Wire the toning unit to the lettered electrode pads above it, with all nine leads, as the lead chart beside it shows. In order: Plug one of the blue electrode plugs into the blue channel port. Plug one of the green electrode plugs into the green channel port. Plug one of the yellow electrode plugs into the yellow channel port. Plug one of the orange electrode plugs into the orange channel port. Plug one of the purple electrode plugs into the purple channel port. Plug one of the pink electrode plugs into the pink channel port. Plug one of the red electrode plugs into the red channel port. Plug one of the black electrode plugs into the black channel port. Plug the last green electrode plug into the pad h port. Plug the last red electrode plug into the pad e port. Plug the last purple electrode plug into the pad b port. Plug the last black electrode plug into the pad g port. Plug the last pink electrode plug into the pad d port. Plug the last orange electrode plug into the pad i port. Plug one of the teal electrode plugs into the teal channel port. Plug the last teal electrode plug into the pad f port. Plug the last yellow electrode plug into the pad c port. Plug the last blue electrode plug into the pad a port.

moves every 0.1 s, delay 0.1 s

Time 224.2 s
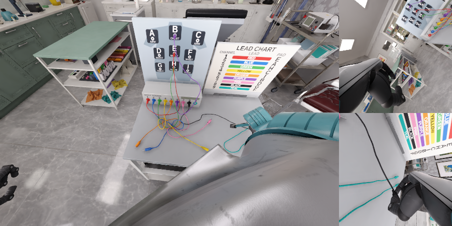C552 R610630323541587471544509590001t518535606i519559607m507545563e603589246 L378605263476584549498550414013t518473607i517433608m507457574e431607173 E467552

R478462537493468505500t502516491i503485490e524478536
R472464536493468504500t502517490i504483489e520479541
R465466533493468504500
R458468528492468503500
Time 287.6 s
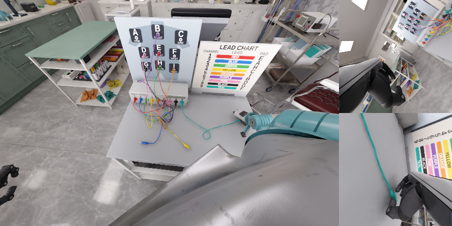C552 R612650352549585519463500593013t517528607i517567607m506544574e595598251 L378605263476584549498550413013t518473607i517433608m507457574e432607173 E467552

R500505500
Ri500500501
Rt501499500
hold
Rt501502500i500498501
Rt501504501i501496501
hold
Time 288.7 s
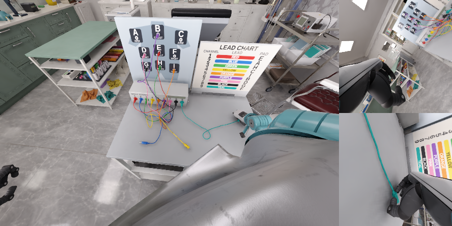C552 R612650353549585520463500593006t517532607i518562607m506544574e594599251 L378605263476584549498550413013t518473607i517433608m507457574e432607173 E467552

Rt501502500
Rt501503500i501495501
Rt501505497i501494497m500500499
Rt502512493i502488493m500500497
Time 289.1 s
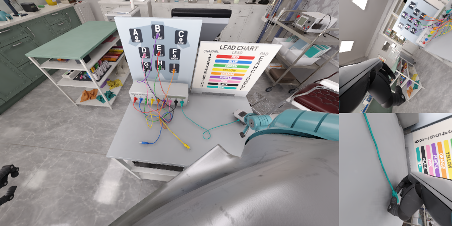C552 R612650353549585520463499593003t517534607i519559608m506544574e594599251 L378605263476584549498550413013t518473607i517433608m507457574e432607173 E467552

Rt503517489i504483489
Ri504484490m500500497
Rt503519489i504482489m500500497
Rm500500497
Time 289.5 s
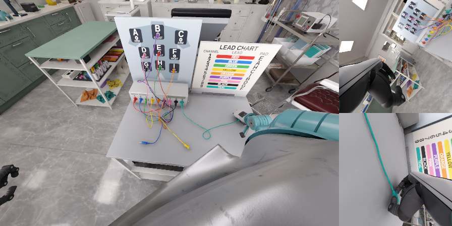C552 R612650353549585520463500593002t517534606i518559607m506544570e594599251 L378605263476584549498550413013t518473607i517433608m507457574e432607173 E467552

Rm500500497
hold
R500502498m500500497
R494489501
R487474504500498500500
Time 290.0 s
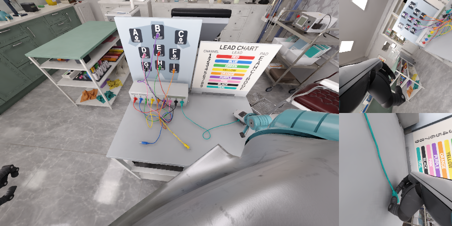C552 R612650353549585519463500593002t517534606i518558607m506544566e594599251 L378605263476584549498550413013t518473607i517433608m507457574e432607173 E467552

R477460510502492502500t502517490i503484490m500501497
R469455513503487504500t502513493i503487493
R465455514503485504500t501509495i501491495
R462456516503486504500t502511494i502489494
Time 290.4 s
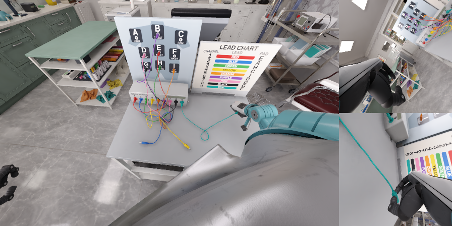C552 R601633357543586528451496587002t518534606i518558608m506545563e599595252 L378605263476584549498550413013t518473607i517433608m507457574e431607173 E467552

R460458517502487505500t501513493i502488493e512492524
R458459519501487505500t502515491i503486491
R457461519502487504500t502517490i504485490
R456464520502488504500t501513493i503488493
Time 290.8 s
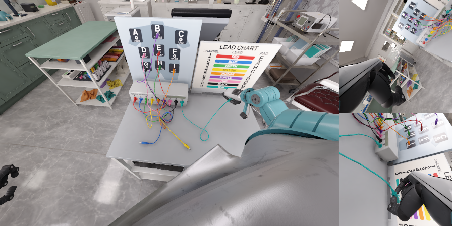C552 R583615365531587538435490575002t518534606i518558608m506545563e605591262 L378605263476584549498550413013t518473607i517433608m507457574e432607173 E467552

R455466521501488504500t500509495i502491495m500501499
R455467521501488504500t500508496i500492496
R454470522501488505500i497492495
R452472523501488505500t503510495i501489493m500499500
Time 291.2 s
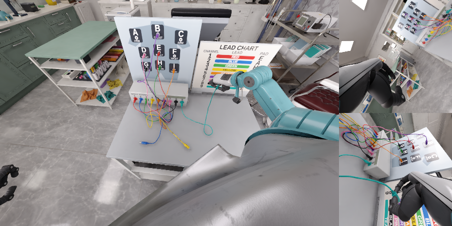C552 R563600374519588544423485563002t516534606i519558608m506546562e607586279 L378605263476584549498550413013t518473607i517433608m507457574e431607173 E467552

R451474524501487505500t503513493i503488492m500499501
R450477525500487505500t503515492i503486491
R450480527500486505500t503516492i500485490e485479545
R450483528501485506500t504517491i499483489e478485542
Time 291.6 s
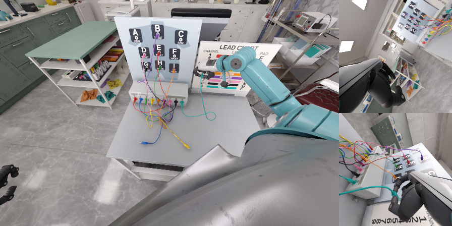C552 R541589385505588546414480547001t516535605i520558608m506545563e605577300 L378605263476584549498550413013t518473607i517433608m507457574e431607173 E467552

R449486529500484507500t504518490e469492540
R450490531500484507500i504483488e459500538
R452492532500482507500e450503535
R456495532499481507500
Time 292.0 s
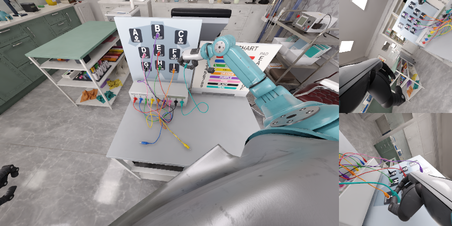C552 R519584398487588545408472527001t517535606i519557608m506545563e592573318 L378605263476584549498550413013t518473607i517433608m507457574e432607173 E467552

R465498531500484506500
R475500526500489504500
R487500515500495502500
R496500505
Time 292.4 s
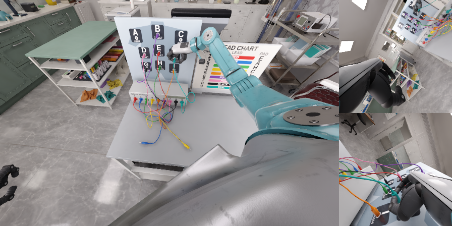C552 R505583410471588539406466508001t518535606i518557608m506545563e571571330 L378605263476584549498550413013t518473607i517433608m507457574e432607173 E467552

Rt502516491i503484489
Rt502512494i503488492m500501499
Rt501508496i501492494
Rt501507497i501492495m500500499
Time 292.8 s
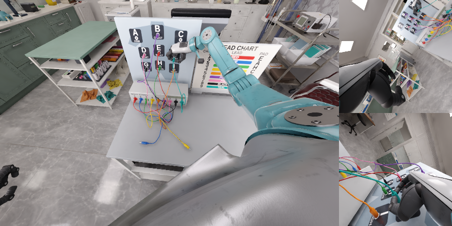C552 R505583410471587539406466508001t518535606i518557608m506545562e569570331 L378605263476584549498550413013t518473607i517433608m507457574e432607173 E467552

hold
Rm500499501
hold
hold
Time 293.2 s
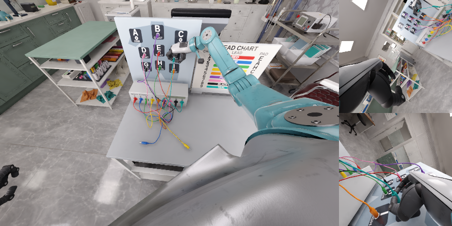C552 R505583410471587539406466508002t518534606i518558608m506545562e569570331 L378605263476584549498550413013t518473607i517433608m507457574e432607173 E467552

hold
hold
hold
hold
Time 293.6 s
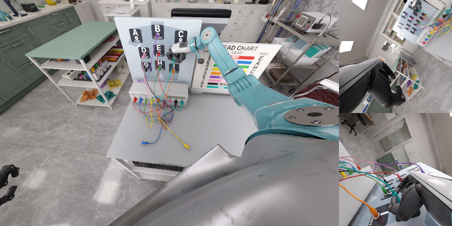C552 R505583410471587539406466508002t517534606i518558608m506545563e569570331 L378605263476584549498550413013t518473607i517433608m507457574e432607173 E467552

hold
hold
hold
hold
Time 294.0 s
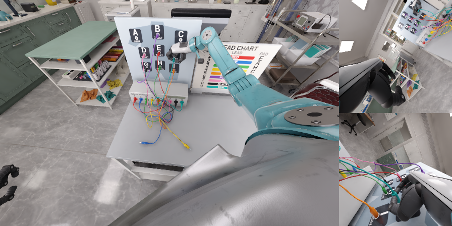C552 R505583410471587539406466508002t517534606i518558608m506545563e569570331 L378605263476584549498550413013t518473607i517433608m507457574e432607173 E467552

hold
R501499502500499500500
R502498505
R502499506
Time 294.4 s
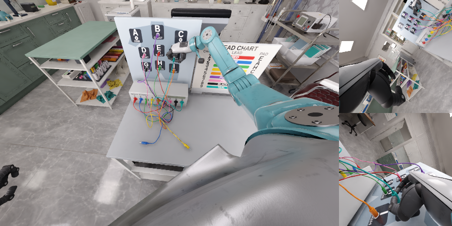C552 R505583411471587539406466507002t517534606i518558608m506545563e569570331 L378605263476584549498550413013t518473607i517433608m507457574e432607173 E467552

R501500505
R500500504
R500500504
R500500503
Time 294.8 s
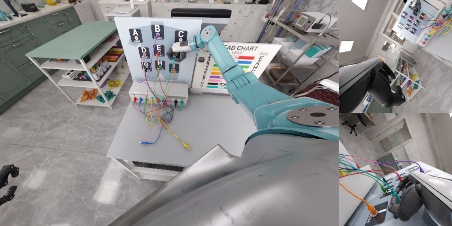C552 R505583413471587539406466507002t517534606i518558607m506545563e567569332 L378605263476584549498550413013t518473607i517433608m507457574e432607173 E467552

R499500503
R499501502
R499501502
R498501501t501509496i502490494
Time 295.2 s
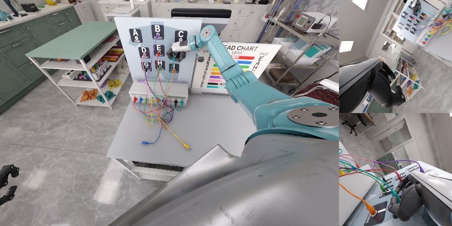C552 R505583414471587539406466507002t518534606i518558607m506545563e566568333 L378605263476584549498550413013t518473607i517433608m507457574e432607173 E467552

R499500502501501500500t501511495i503488492
R500500502t501513494i503486491
R502500503502502500500t501511495i503488493
R503500504503503500500t501513493i503487491
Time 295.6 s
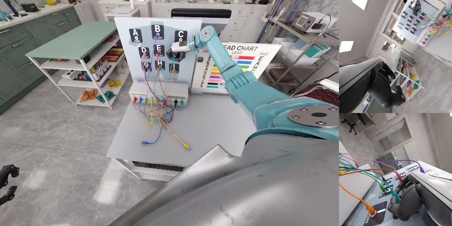C552 R505583414471587540406466507002t518534606i518558607m506545563e566568333 L378605263476584549498550413013t518473607i517433608m507457574e432607173 E467552

R503500505504503499500t501515492i503485490
Rt501517491i504483488
R502500503
hold
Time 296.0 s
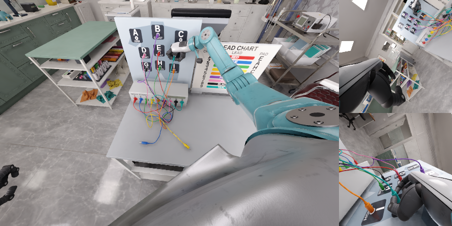C552 R505583415473585545406466509001t518535606i519558607m506545563e567569332 L378605263476584549498550413013t518473607i517433608m507457574e432607173 E467552

hold
R505500506
R507500508500501501500
R507500510
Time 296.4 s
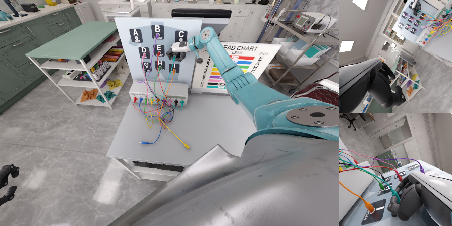C552 R506583416473585544406466508001t518535605i519558607m506545563e567569332 L378605263476584549498550414013t518473607i517433608m507457574e432607173 E467552

R506500511
R506500512
R505500511
Rt501517491i503483489
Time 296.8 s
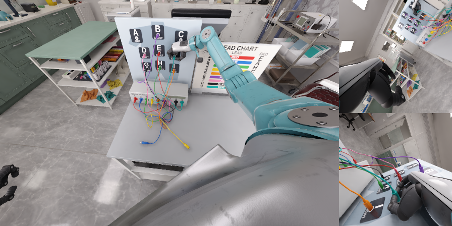C552 R506583418473585544406466508001t519535605i519558607m506545563e565568333 L378605263476584549498550414013t518473607i517433608m507457574e432607173 E467552

R506500509
hold
hold
hold
hold
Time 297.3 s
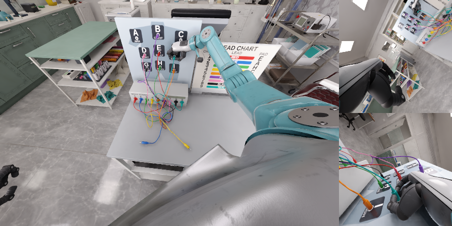C552 R506583418473585544406466508000t520536605i520558607m506545563e565568334 L378605263476584549498550414013t518473607i517433608m507457574e432607174 E467552

hold
hold
R503500504t500509495i501490494
R500500499t500501500i500499500
Rt500499500i500501500
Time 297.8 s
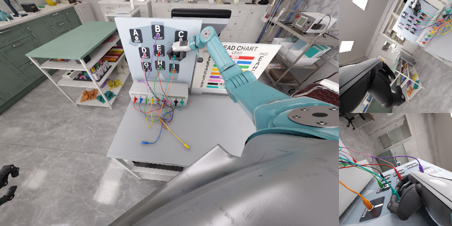C552 R506583418473585545406466509001t520536605i520558608m506545563e565568333 L378605263476584549498550414013t518473607i517433608m507457574e432607173 E467552

R500501499t500498500
Rt500498500i500501499
R500499499t500497500i500502500
R502492496t499493501i499507500m500499504
R505485491t498493501i498507500m500498507
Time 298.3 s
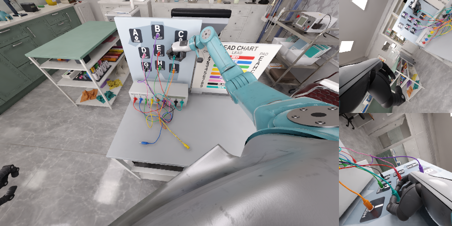C552 R506583417473585545407466509005t520533605i520561608m506545563e566569332 L378605263476584549498550413013t518473607i517433608m507457574e432607173 E467552

R509481483t498496501i498504500m500498507
R514480475m500500506
R522487465t499501501m500501505
R529497457
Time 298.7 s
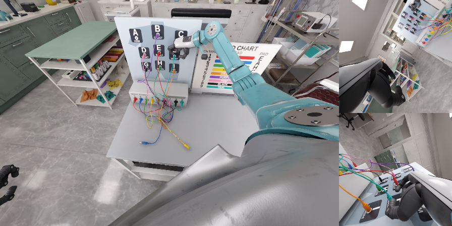C552 R510575410473585545407466510013t518527606i518567608m506543570e574569330 L378605263476584549498550413013t518473607i517433608m507457574e432607173 E467552

R532509456
R532518458500501500500e543512462
R531526460499511497500e529527456
R530531462499523495500e520533451
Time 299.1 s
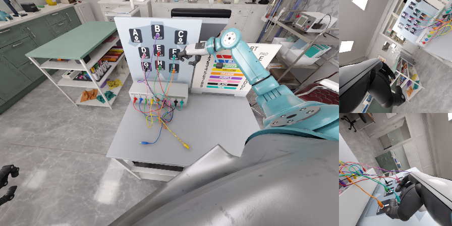C552 R523578392474585546407466510013t518528607i518567608m506544574e594573316 L378605263476584549498550414013t518473607i517433608m507457574e431607173 E467552

R531533465500529494500e513533448
R531535466500530493500e505532449
R531538467499530494500e496532450
R530540469498529494500e489531450
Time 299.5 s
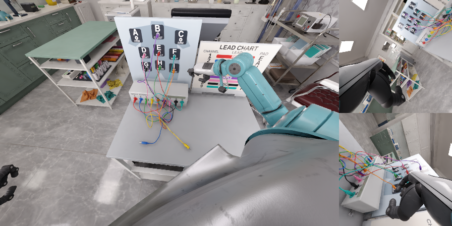C552 R537592376499586551414473544012t518528607i518567608m506544574e600587294 L378605263476584549498550414013t518473607i517433608m507457574e431607173 E467552

R530541470497529494500e483529452
R529542471496529494500e477526454
R529543473496530494500e472524457
R528543474496531494500e469521462
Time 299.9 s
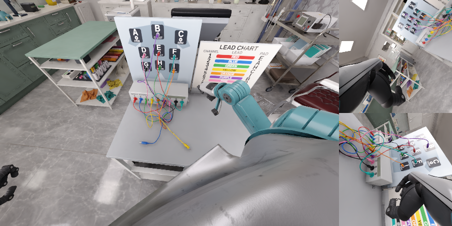C552 R550609363526587542439481577012t518528607i518567608m506544574e594600273 L378605263476584549498550413013t518473607i517433608m507457574e431607173 E467552

R526541476495531495500e466519470
R524539479494531495500
R521536482493531496500e469512492
R518531485493531497500e479508504
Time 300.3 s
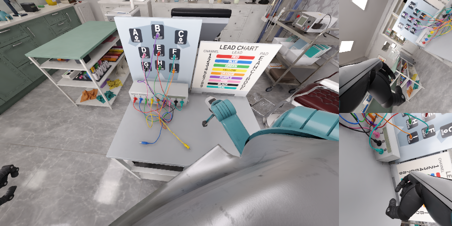C552 R563626352546586520478490597012t518528607i518567608m506544574e580608259 L378605263476584549498550413013t518473607i517433608m507457574e431607173 E467552

R515525489494529497500e484507514
R511520492494526498500e486506518
R506511496496517499500e492503514
R502503499
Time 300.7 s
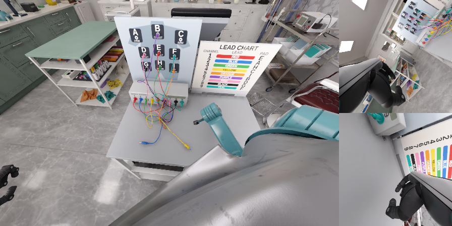C552 R570637346551585490520499598012t518528607i518567608m506544574e573611263 L378605263476584549498550413013t518473607i517433608m507457574e432607173 E467552

hold
hold
hold
B502504497
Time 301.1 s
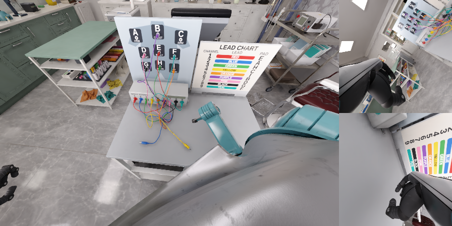C552 R570638345551585486526500597012t518528607i518567608m506544574e572611265 L378605263476584549498550413013t518473607i517433608m507457574e432607173 E467552

B506512491
B510520484
B514528478
B518536472
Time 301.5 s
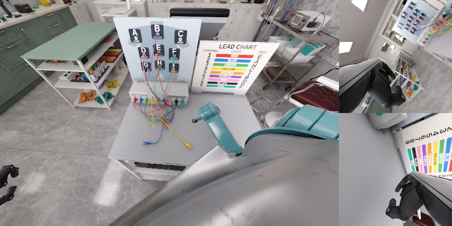C552 R570638345551585486526500597012t518528607i518567608m506544574e573611266 L378605263475584549498550413013t518473607i517433608m507457574e434607172 E467552

B522543467
B525548463
B527552459
B529555456
